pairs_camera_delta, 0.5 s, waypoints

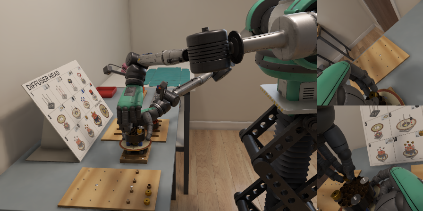R -76 109 935, -7 77 -63, -100 -2 9, 44, tips 18 7 125, 16 88 126, 6 44 72, -10 41 64, -21 39 58. L -102 72 881, 2 94 34, 20 -34 92, 7, tips 15 -34 124, 23 -57 125, 5 -57 124, -10 -42 56, -22 -41 51. Base. Camera 1296, -2 -94 -34

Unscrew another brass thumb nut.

R: position x=+0 y=+3 z=+2 rotation rx=+0.3 ry=+0.1 rz=-0.2 thumb thumb_x=-3 thumb_y=+0 thumb_z=+0 index index_x=-1 index_y=+0 index_z=+0 middle middle_x=+0 middle_y=+0 middle_z=+0 ring ring_x=+0 ring_y=+0 ring_z=-1 little little_x=+0 little_y=+0 little_z=+0 | L: position x=+1 y=+0 z=+0 rotation rx=-1.3 ry=-48.0 rz=-17.5 grip=-7 thumb thumb_x=+0 thumb_y=-5 thumb_z=-1 index index_x=+0 index_y=+2 index_z=-1 middle middle_x=+0 middle_y=+3 middle_z=-1 ring ring_x=+0 ring_y=+0 ring_z=+0 little little_x=+0 little_y=+0 little_z=+0 | base forward=+0 left=+0 turn_left=+0.0
